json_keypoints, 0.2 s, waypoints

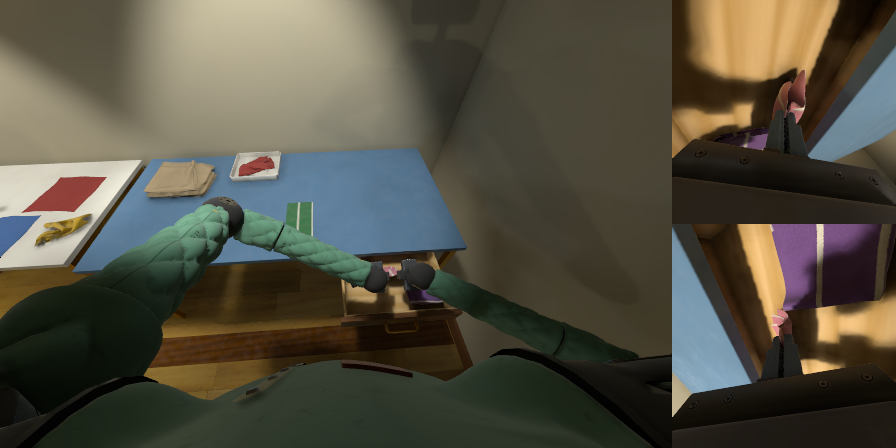R 533 -311 794, 47 1 -88, -88 -1 -47, 3. L 533 -215 793, 45 -29 -85, 89 1 46, 3. Base. Camera 137 -11 1669, 61 -4 -79, -6 -100 0
{"right": {"points": [477.2, -312.0, 900.5, 543.5, -311.2, 799.9, 522.9, -311.4, 789.0]}, "left": {"points": [479.2, -180.4, 894.6, 543.1, -215.2, 798.5, 522.4, -215.3, 787.6]}, "base": [0.0, 0.0, 0.000]}

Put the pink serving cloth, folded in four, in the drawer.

{"right": {"points": [455.6, -312.0, 889.4, 519.9, -311.6, 787.6, 502.2, -311.7, 778.3]}, "left": {"points": [456.9, -179.9, 883.1, 519.5, -214.6, 786.3, 501.8, -214.7, 776.9]}, "base": [0.1, 0.0, 0.000]}
